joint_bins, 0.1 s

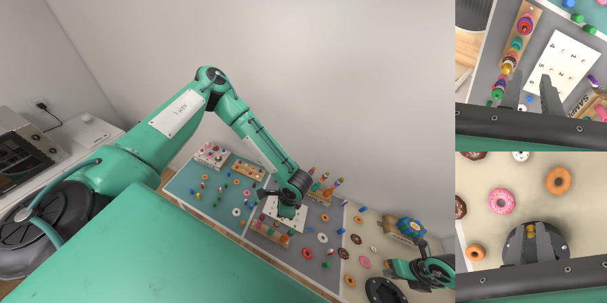R joints 78 70 -123 100 -105 48 25, 452 -476 60, 1 0 -100, 21 -98 0, 13. L joints 95 9 -120 112 81 -60 -150, 417 -33 193, 2 -3 -100, 96 26 1, 25. Torso joints 803. Base. Camera 123 34 792, 58 33 -74, 49 -87 0

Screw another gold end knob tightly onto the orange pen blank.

135 131 128 138 128 135 105 19 128 134 129 122 126 132 143 65 125 128 128 128
